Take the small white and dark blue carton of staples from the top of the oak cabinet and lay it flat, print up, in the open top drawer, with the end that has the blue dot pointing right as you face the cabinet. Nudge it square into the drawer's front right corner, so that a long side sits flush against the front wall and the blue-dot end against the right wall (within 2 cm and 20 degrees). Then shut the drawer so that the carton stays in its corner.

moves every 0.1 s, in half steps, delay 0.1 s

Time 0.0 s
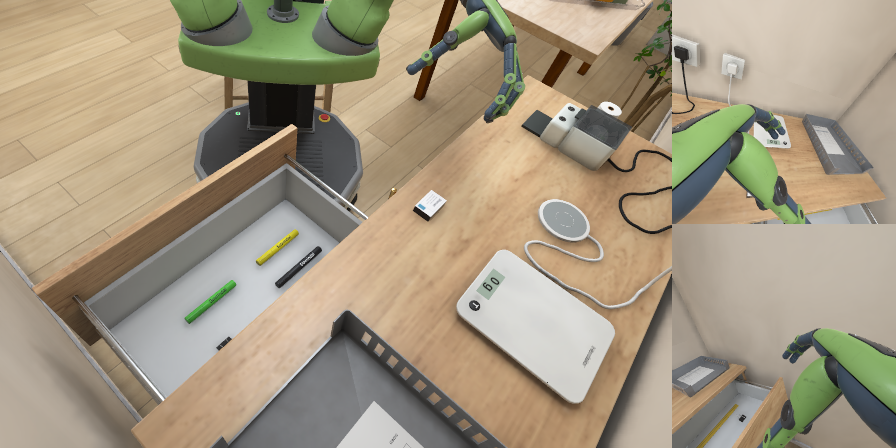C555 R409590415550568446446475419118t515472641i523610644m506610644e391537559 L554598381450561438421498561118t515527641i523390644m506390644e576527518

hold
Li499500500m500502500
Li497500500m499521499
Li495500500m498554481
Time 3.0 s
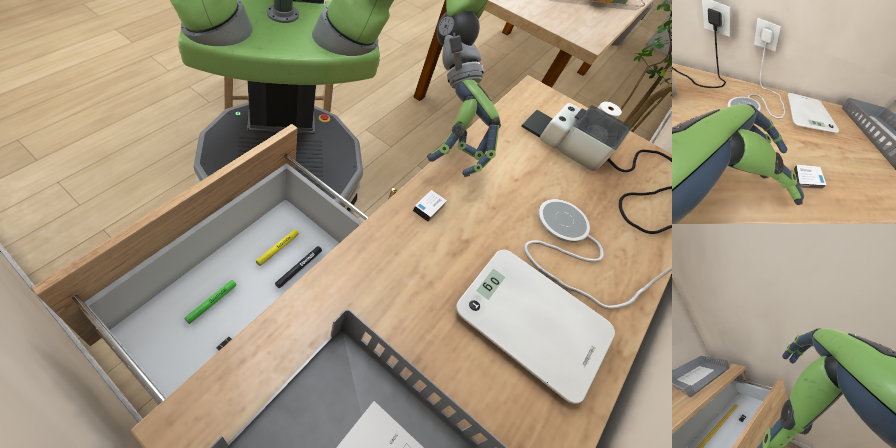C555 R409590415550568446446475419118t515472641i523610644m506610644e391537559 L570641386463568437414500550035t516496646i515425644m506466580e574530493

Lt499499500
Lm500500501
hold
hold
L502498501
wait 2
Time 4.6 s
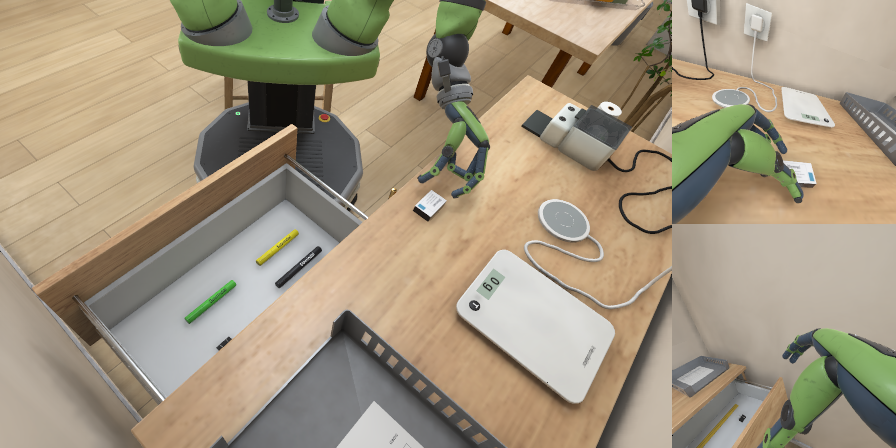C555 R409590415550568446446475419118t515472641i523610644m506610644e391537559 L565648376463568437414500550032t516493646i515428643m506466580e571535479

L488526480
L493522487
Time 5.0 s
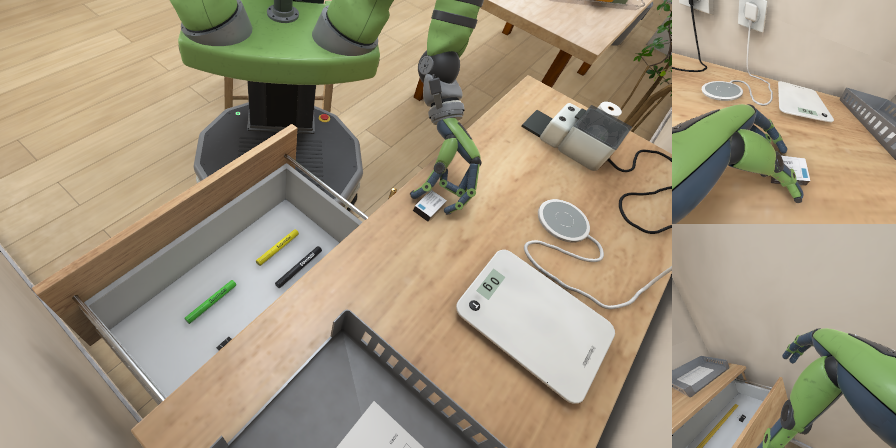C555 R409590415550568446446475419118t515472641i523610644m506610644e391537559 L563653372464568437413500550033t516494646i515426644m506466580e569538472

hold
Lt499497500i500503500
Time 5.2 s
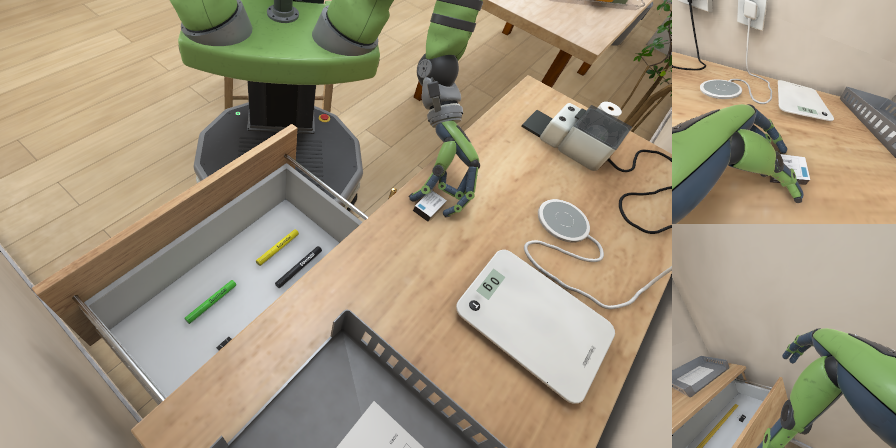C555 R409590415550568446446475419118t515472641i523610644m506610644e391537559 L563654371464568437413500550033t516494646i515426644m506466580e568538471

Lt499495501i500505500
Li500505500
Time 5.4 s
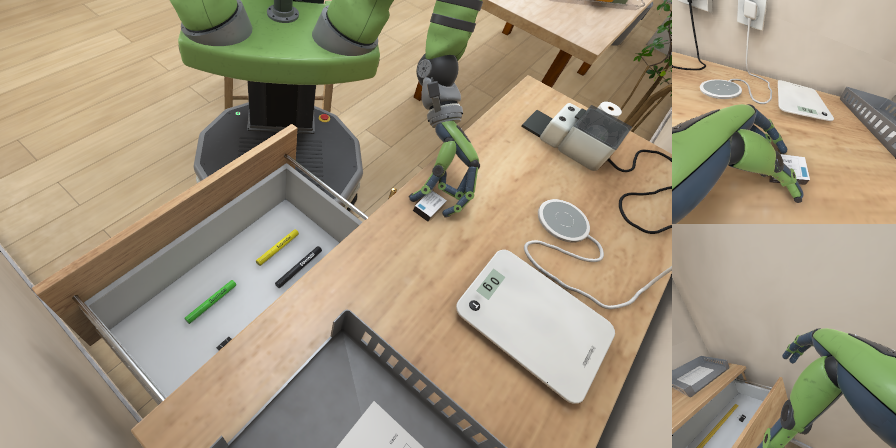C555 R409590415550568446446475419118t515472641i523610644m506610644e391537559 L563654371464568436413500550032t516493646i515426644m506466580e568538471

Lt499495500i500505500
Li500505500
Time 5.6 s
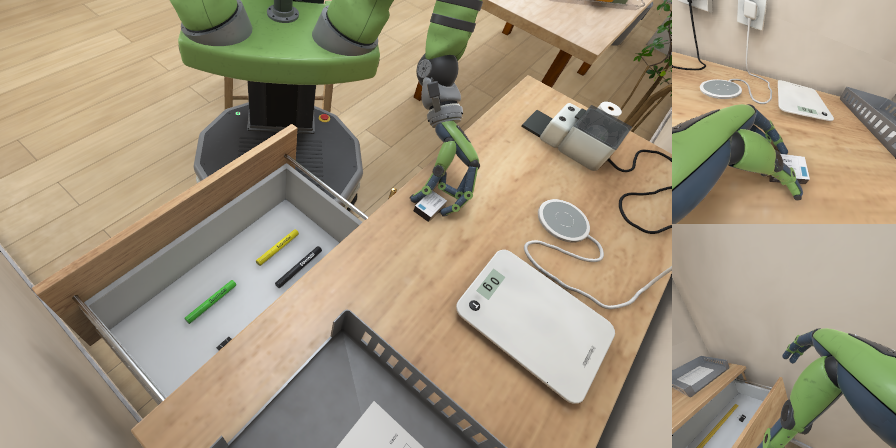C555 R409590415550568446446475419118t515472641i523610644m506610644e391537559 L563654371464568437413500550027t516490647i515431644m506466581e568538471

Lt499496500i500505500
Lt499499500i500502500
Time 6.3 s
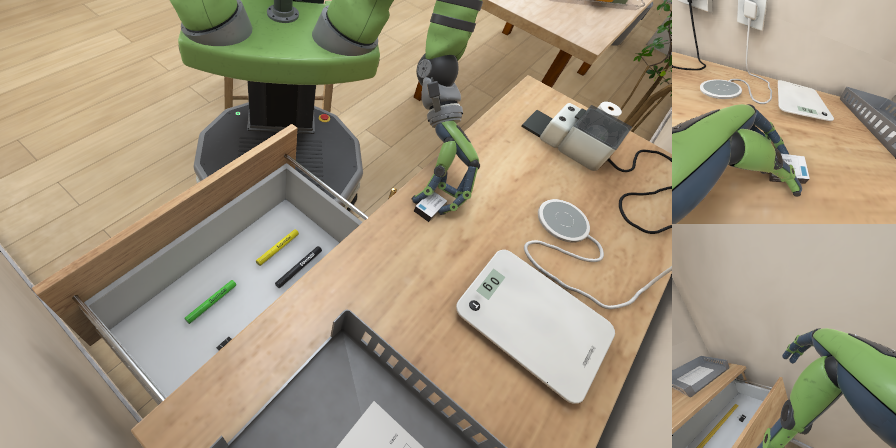C555 R409590415550568446446475419118t515472641i523610644m506610644e391537559 L563654371464568437413500550021t516486647i516435644m506465579e568538471

L496470503t500475500
L490450501m500500496
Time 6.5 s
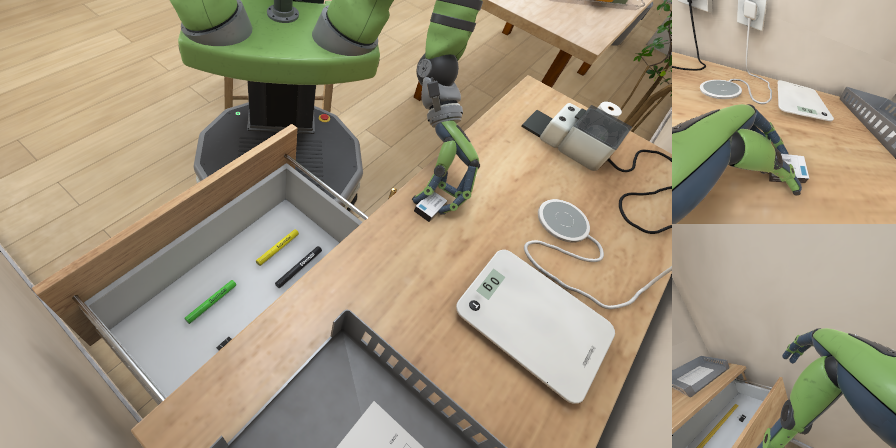C555 R409590415550568446446475419118t515472641i523610644m506610644e391537559 L562654371464568437413500550020t516485647i515435643m506465578e568538471

L481436501
L473434499t500476500m501500496
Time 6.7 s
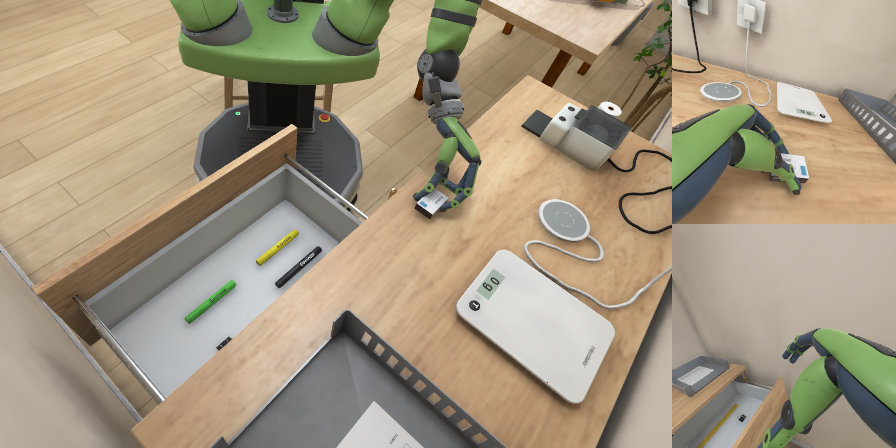C555 R409590415550568446446475419118t515472641i523610644m506610644e391537559 L562650371464568436413500550020t516485647i515435644m506464576e568537474

L470442499
L478460499m501500496
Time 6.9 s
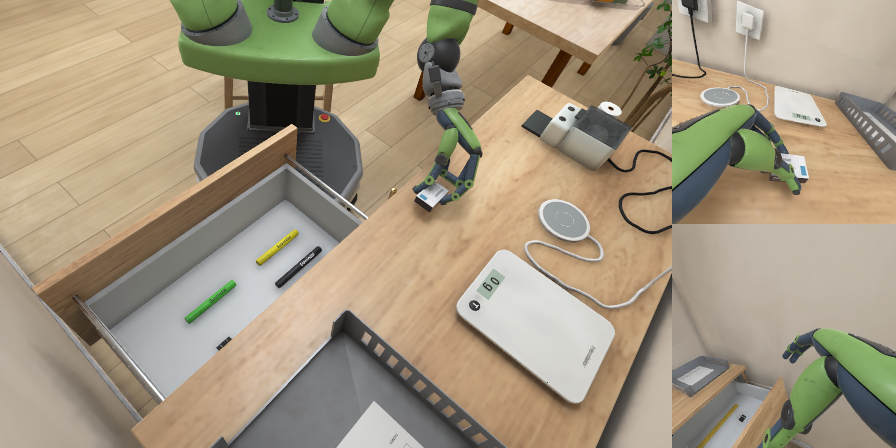C555 R409590415550568446446475419118t515472641i523610644m506610644e391537559 L560645371464568436413500550020t516485647i515435644m506464575e567534478

hold
hold
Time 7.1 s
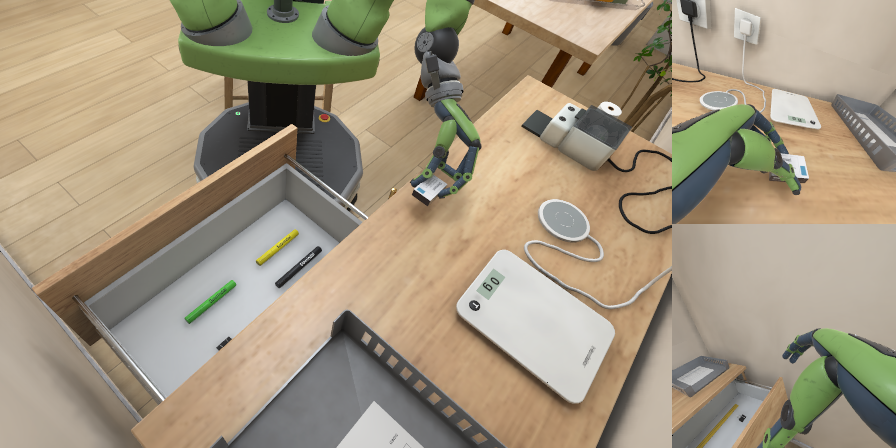C555 R409590415550568446446475419118t515472641i523610644m506610644e391537559 L558641371464568436413500550020t516485647i515435644m507464574e566533480

Lm500500496
hold
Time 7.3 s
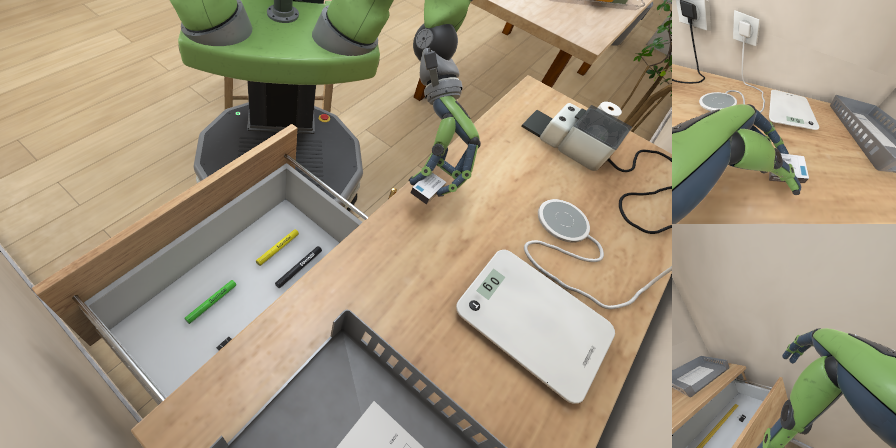C555 R409590415550568446446475419118t515472641i523610644m506610644e391537559 L557640371464568437413500550020t516485647i515435644m507464572e565532481

hold
L476500493500504500500m500500496
L448500482500510500500
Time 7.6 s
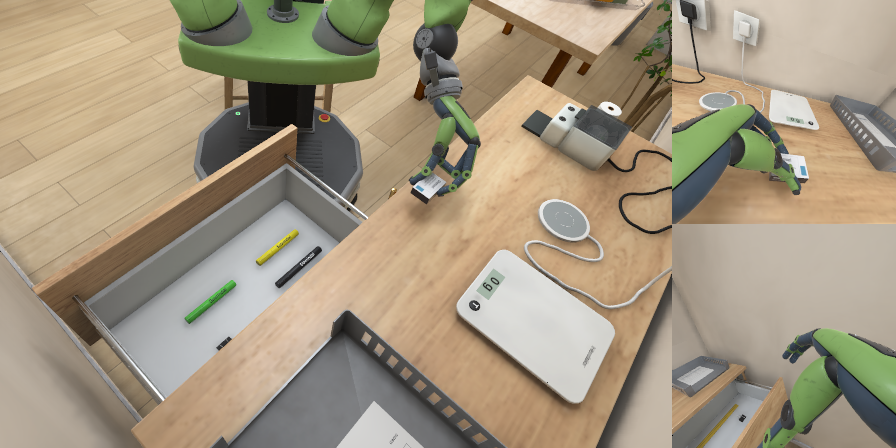C555 R409590415550568446446475419118t515472641i523610644m506610644e391537559 L557640371464568437413500550021t516485647i515435644m506464571e565532481

L413502467500516500500
L387504457500520500500m501500497
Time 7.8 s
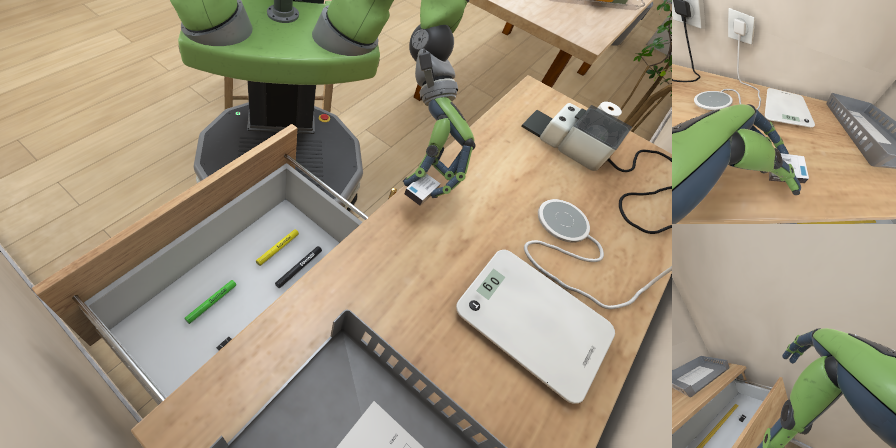C555 R409590415550568446446475419118t515472641i523610644m506610644e391537559 L553640369462568438415500552021t515485647i515435644m506464569e565532480

L370506450500522500500e442514449
L360506447500524500500
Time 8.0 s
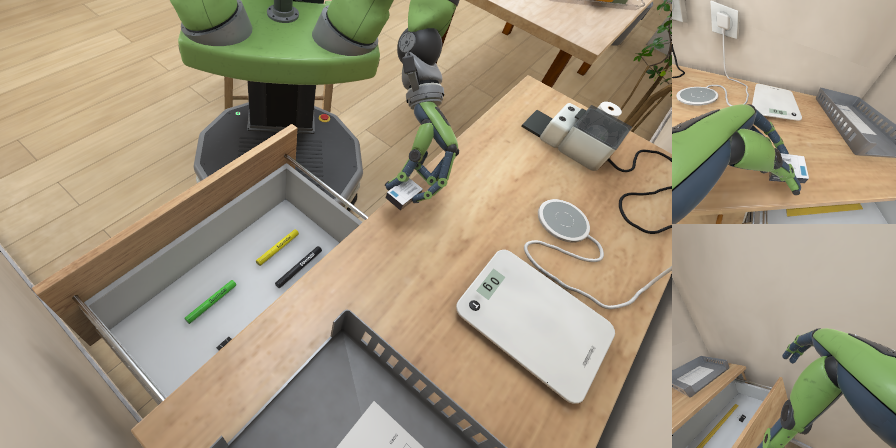C555 R409590415550568446446475419118t515472641i523610644m506610644e391537559 L546641367459568439417500556021t515485647i515435644m506464569e562533477

L357504445498524499500
L355504444498524499500
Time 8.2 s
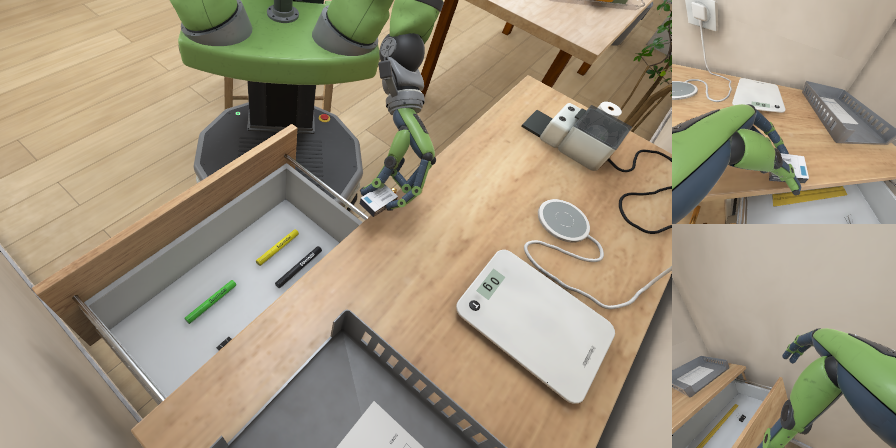C555 R409590415550568446446475419118t515472641i523610644m506610644e391537559 L535641362455568442421500561021t515485647i515435644m507463569e556535472

L354504446500524500500
L354504446499526502500
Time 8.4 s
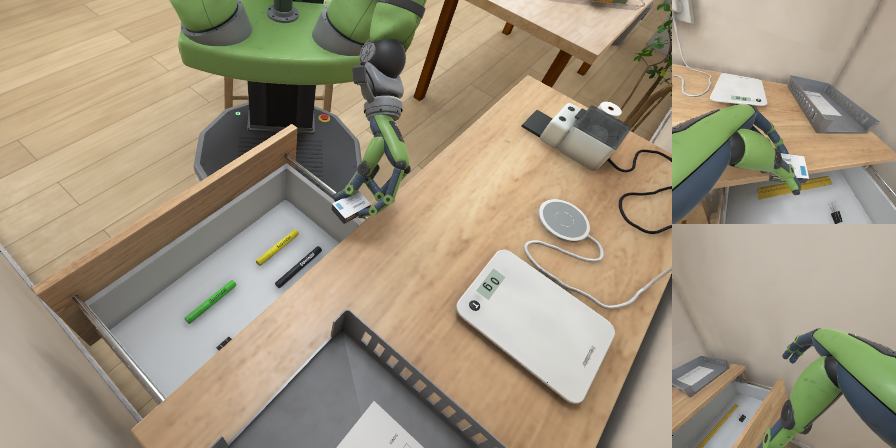C555 R408590415550568446446475419118t515472641i523610644m506610644e391537559 L520642357451568446426500567021t515485647i515435644m507463569e551536468

L354506446499526502500
L357508445499526502500
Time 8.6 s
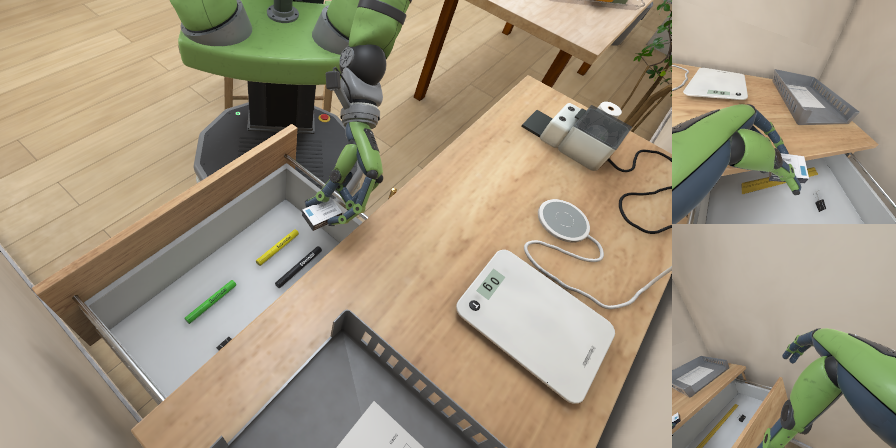C555 R408590415550568446446475419118t515472641i523610644m506610644e391537559 L507643353447568450431500573021t515485647i515435644m507463569e545539464

L364516444500522500500
L371528444500520500500
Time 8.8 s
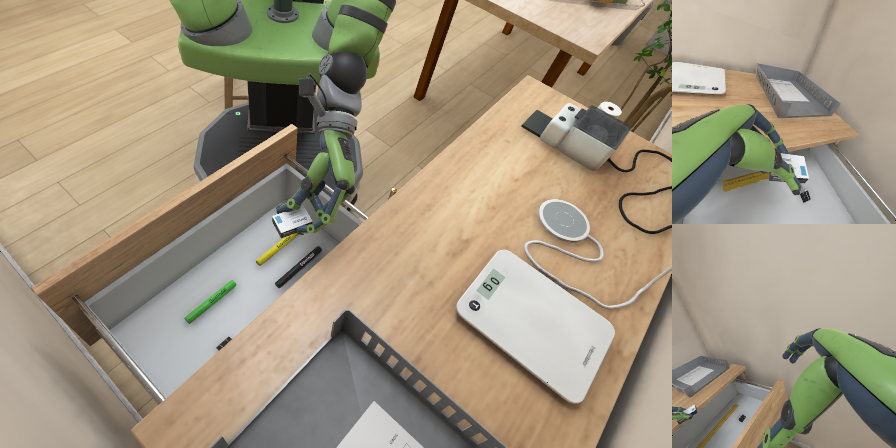C555 R408590415550568446446475419118t515472641i523610644m506610644e391537559 L496644348443568454437500577021t515485647i515435644m507463569e540542459

L390554443500514500500
L407578441497510501500
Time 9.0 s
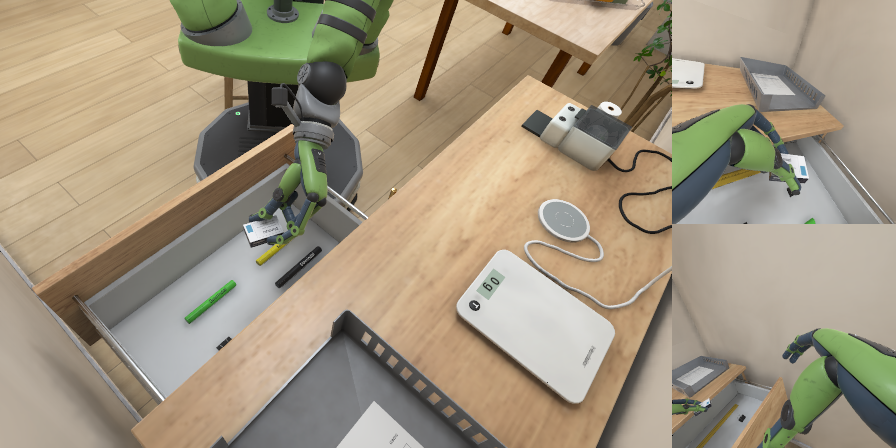C555 R408590415550568446446475419118t515472641i523610644m506610644e391537559 L485646344441569457441500581021t515485647i515435644m507463569e534546455

L427604438
L437618437
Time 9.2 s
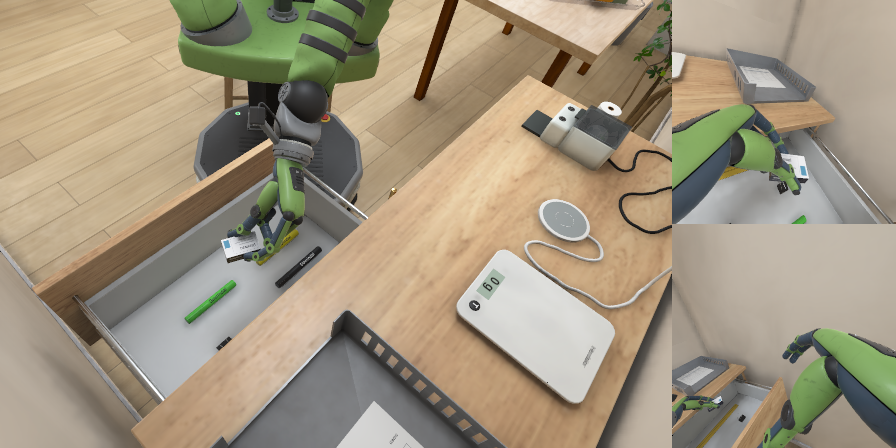C555 R408590415550568446446475419118t515472641i523610644m506610644e391537559 L477653339440569459443500582021t515485647i515435644m507463569e529552449

L444628436
L447630438
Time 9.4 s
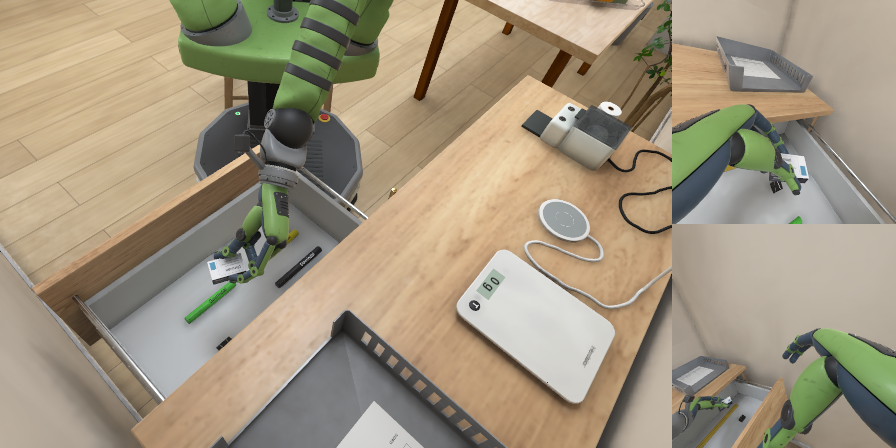C555 R408590415550568446446475419118t515472641i523610644m506610644e391537559 L472663333440568459444500583021t515485647i515435644m507463569e525560443

L452632443
L456634448
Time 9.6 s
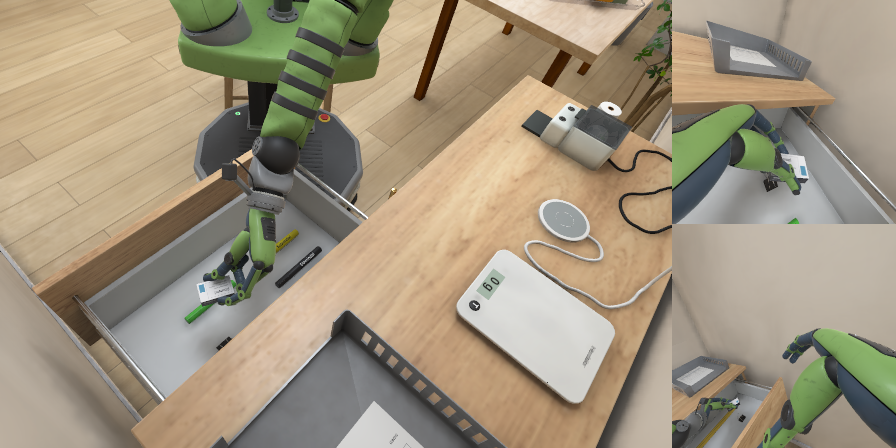C555 R408590415550568446446475419118t515472641i523610644m506610644e391537559 L467673328440568459444500583021t515485647i515435644m507463569e520570437

L464634454
L469630462
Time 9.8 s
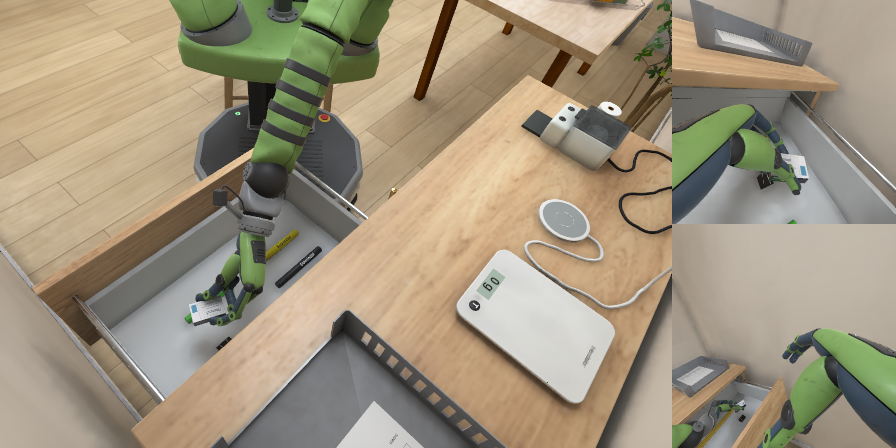C555 R408590415550568446446475419118t515472641i523610644m506610644e391537559 L463684324440568459444500583021t515485647i515435644m507463569e516581432

L478618469
L482602479
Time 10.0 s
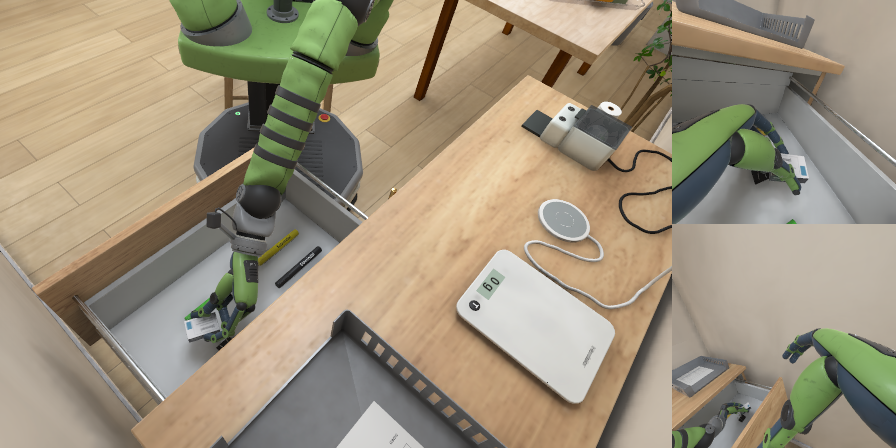C555 R408590415550568446446475419118t515472641i523610644m506610644e391537559 L460695321440568459444500583021t515485647i515435644m507463569e513592429

L491578488
L497556494500500500500t500483501i501518494
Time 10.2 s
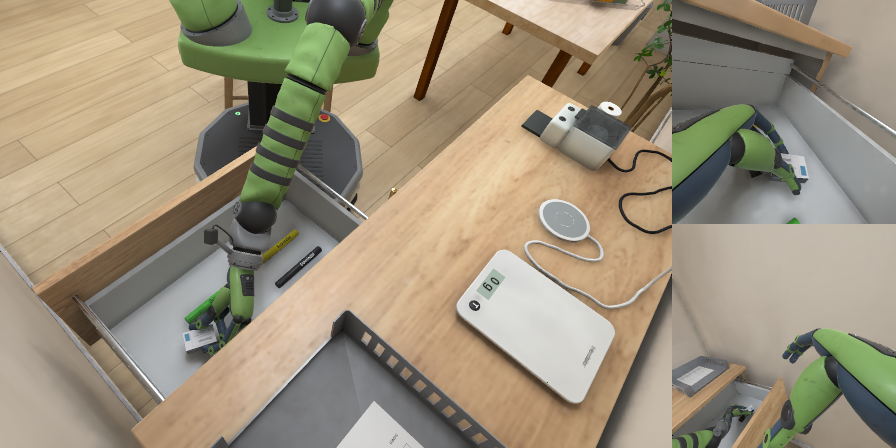C555 R408590415550568446446475419118t515472641i523610644m506610644e391537559 L459703319440568459444500583021t515485647i515435644m507463569e511602427

L501536498t500494501i500506499m500500499
L500522500t500501500i500499500m500500499
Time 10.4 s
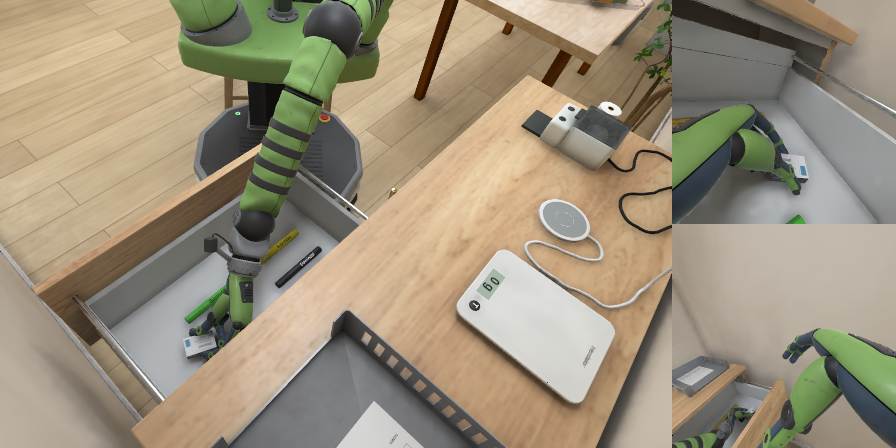C555 R408590415550568446446475419118t515472641i523610644m506610644e391537559 L458707318440568459444500583021t516485647i515435644m507463569e510608427

Lt500501500i501499500m500500499
L502504501t500502500i501499500m501500500
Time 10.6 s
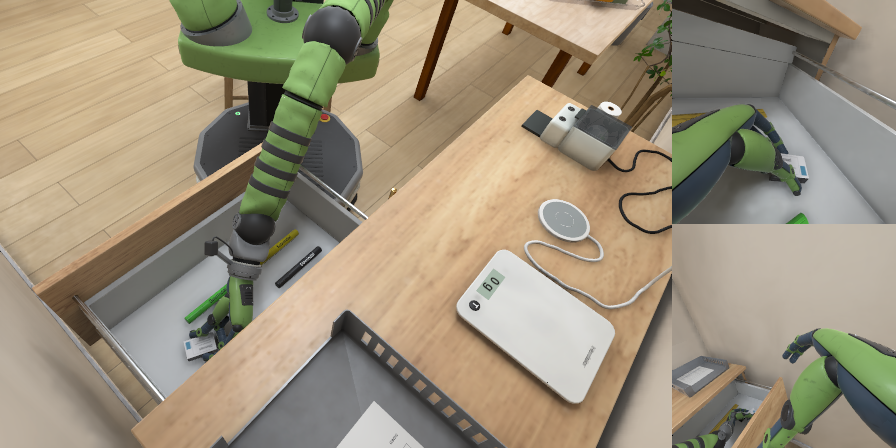C555 R408590415550568446446475419118t515472641i523610644m506610644e391537559 L458709318440568459444500583022t516486647i515434644m507463569e510610426

Lt499502500i500498500m501500500
Lt499503500i500497500m500500499
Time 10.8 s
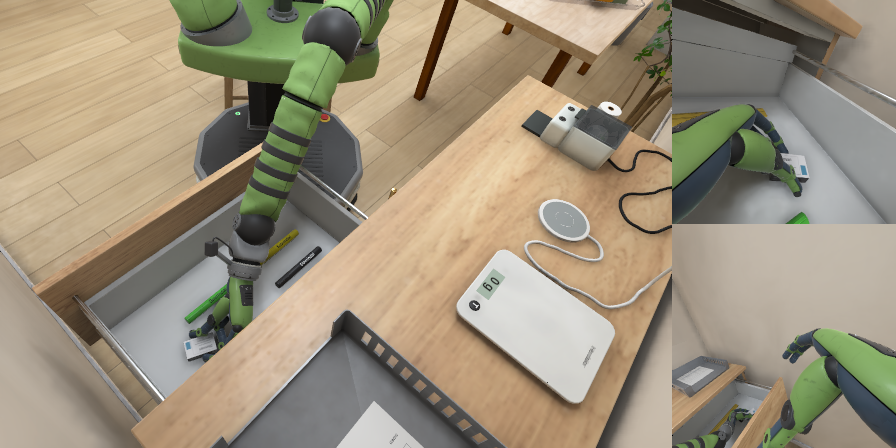C555 R408590415550567446446475419118t515472641i523610644m506610644e391537559 L458710318440568459444500583024t516487647i515432644m507464568e510610426

Lt499503499i500497499m499500500
hold
